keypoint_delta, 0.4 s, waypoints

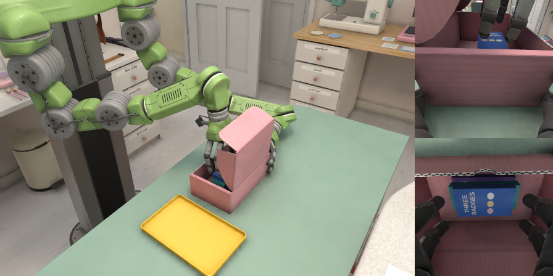R 39 633 794, 14 98 -11, 60 0 80, 95, tips 19 -56 146, 18 56 146, -18 55 147, -18 -56 147. L 114 680 863, -60 18 -78, -79 -1 61, 126, tips 18 80 140, 18 -77 141, -18 -77 143, -18 80 141. Base. Camera 1517, -2 57 82, 100 3 0

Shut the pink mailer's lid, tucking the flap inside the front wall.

R496491502507498496507497496t500499500i500500500r500500500 L500500500500501500499500500t500490504i501519506m501546507r501451509 B500500500
